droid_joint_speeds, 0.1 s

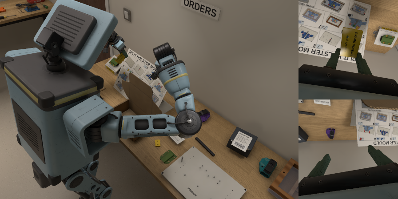R joints 100 51 -59 116 77 -99 49, 482 -241 1220, 50 8 -86, -17 99 -1, 106. L joints 87 35 -56 106 61 -101 51, 533 168 1145, 46 -7 -88, 14 99 0, 44. Torso joints 501. Base. Camera -262 -748 1881, 55 48 -68, 68 -74 3

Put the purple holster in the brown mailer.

[0.00, 0.01, 0.00, 0.00, 0.00, 0.00, 0.00, 0.04, 0.00, -0.01, 0.00, 0.00, 0.00, -0.01, 0.01, 0.64, 0.000, 0.034, -0.108, 0.04]
